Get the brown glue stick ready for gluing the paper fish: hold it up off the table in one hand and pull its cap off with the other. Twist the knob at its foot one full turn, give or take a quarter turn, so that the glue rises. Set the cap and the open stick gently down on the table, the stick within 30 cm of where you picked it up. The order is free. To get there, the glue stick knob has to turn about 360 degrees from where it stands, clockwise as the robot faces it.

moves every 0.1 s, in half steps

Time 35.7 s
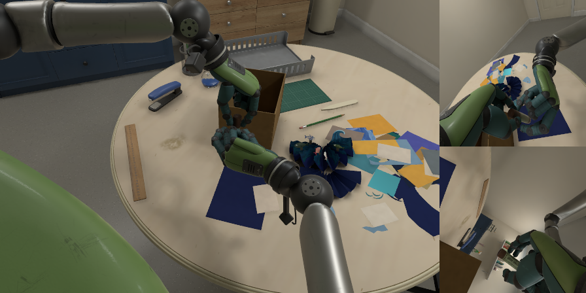C545 R509619376488504599401492489032t515524624i524570626m507570626r490540566l478539560e542630250 L511611378491599494400492503004t517466623i517439625m506455562r490457556l478458551e407558375

hold
hold
hold
R499500496498500504500t500505500i500493500m500494500 Lt504467484i505532483
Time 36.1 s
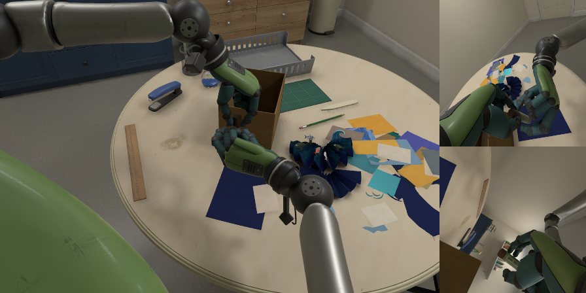C545 R509619375488505599401492489031t515524624i524570626m507570626r490540566l478539560e542630250 L511611378491599494400492503004t517466623i517439625m506455562r490457556l478458551e407558375

R499500493 Lt506459476i508540475
R501500494500500503500t500505500i500493500m500494500 Lt506458475i508541474
Rt500504500i500493500m500494500 Lt506456474i510542473
Rt500504500i500493499m500494499 Li510543473
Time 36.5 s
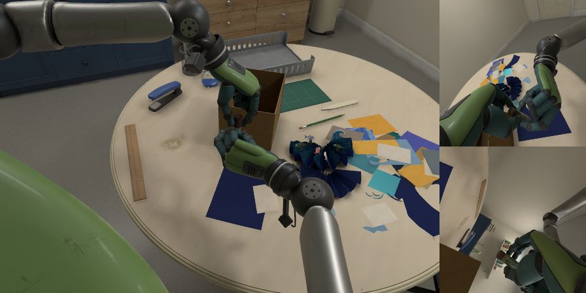C545 R509619375488505599401490489017t515530624i524561626m507562626r490540566l478539560e542631248 L511611378492599494400492503001t519463623i515437625m506455562r490457556l478458551e407558375

Rt500504500i499499499m500494499 Lt504459476i511545472
Rt500499500m500494500 Lt503462477i511547470
Rt501511497i498492498m499496498l501500499
Rt503529488i497482494m499488493r500501498l501501498 Lt501464478i511549469
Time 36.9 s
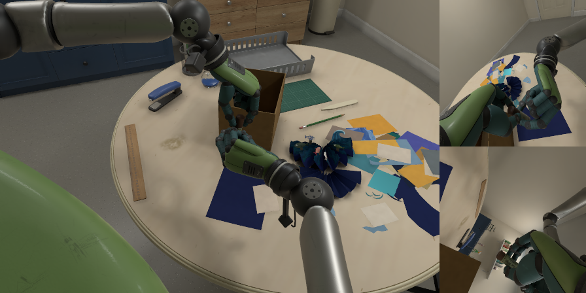C545 R509619374488505599401490489014t515530625i523560626m506559626r490540566l479539559e542631248 L511611378492599494400492503000t521460622i515436625m506455562r490457556l478458551e407558375

Rt505544477i496476490m498481488r500500497l501500497
Rt506547473i496475488m498479487r500500497l501500497
Ri495475488m497479488r500500497l501500497
Rr500500497 Lt500464478
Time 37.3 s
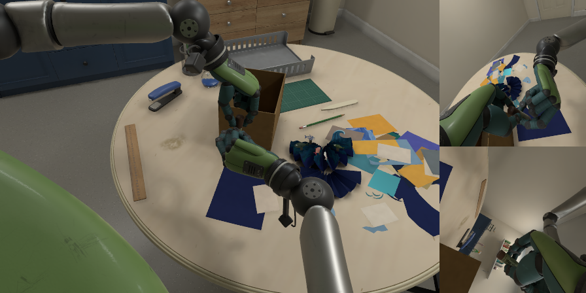C545 R510619375488505599401489489011t516532624i524559625m507558625r490540562l479539556e542631249 L511611377492599494400492503000t520460622i515436625m506455562r490457556l478458551e407558375

Ri495474488r500500497l500500498
Rr500500497l500500498 L500498500
L500494500t499465479
Rr500501497l500501498 L501492502
